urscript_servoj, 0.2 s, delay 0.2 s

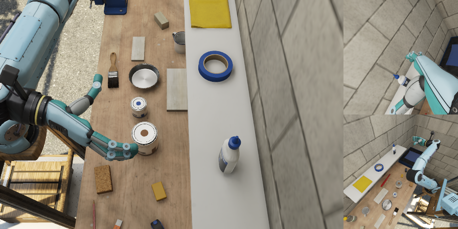R joints -49 50 -138 124 107 91 7, 616 -218 731, 85 48 -19, 46 -87 -15, 96, tips 15 -37 107, 21 130 107, 4 131 108, -13 130 104, -30 123 86. Torso joints 819. Camera 710 -530 1263, 1 49 -87, 100 -1 1
servoj([-0.8477, 0.8709, -2.4090, 2.1587, 1.8704, 1.5821, 0.1186])
rq_move(0)
set_thumb([0.015, -0.037, 0.107])
set_index([0.021, 0.130, 0.107])
set_middle([0.004, 0.131, 0.108])
set_ring([-0.013, 0.130, 0.104])
set_little([-0.030, 0.123, 0.086])
set_torso([0.819])

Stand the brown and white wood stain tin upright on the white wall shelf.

servoj([-0.8090, 0.8549, -2.2932, 2.1715, 1.8358, 1.4799, 0.1737])
set_index([0.021, 0.129, 0.107])
set_little([-0.031, 0.124, 0.084])
